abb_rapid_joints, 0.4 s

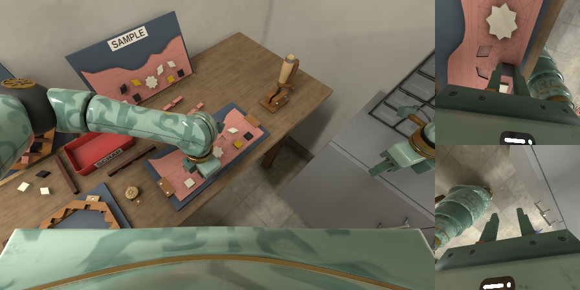R joints 86 90 -108 121 100 -82 39, 302 -432 113, -1 0 -100, 30 -95 -1, 38. L joints 72 20 -105 109 90 -91 73, 327 44 43, 1 0 -100, -75 -66 0, 23. Torso joints 426. Base. Head 0 60. Camera 105 0 586, 50 0 -87, 0 -100 0
T_ROB_R: MoveAbsJ [85.6,90.0,-107.6,120.7,100.2,-81.5,38.8], vmax, fine, tool0;
T_ROB_R: g_MoveTo 38.1;
T_ROB_L: MoveAbsJ [72.5,20.2,-105.2,109.0,89.7,-91.0,73.2], vmax, fine, tool0;
T_ROB_L: g_MoveTo 23.0;
Set_torso [426.3];
Set_base [0.0,0.0,0.0];
Set_head [0.0,60.2];

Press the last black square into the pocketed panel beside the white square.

T_ROB_R: MoveAbsJ [85.6,90.0,-107.6,120.6,100.3,-81.6,38.8], vmax, fine, tool0;
T_ROB_R: g_MoveTo 38.7;
T_ROB_L: MoveAbsJ [71.8,20.0,-105.3,108.4,88.9,-90.6,72.8], vmax, fine, tool0;
T_ROB_L: g_MoveTo 0.0;
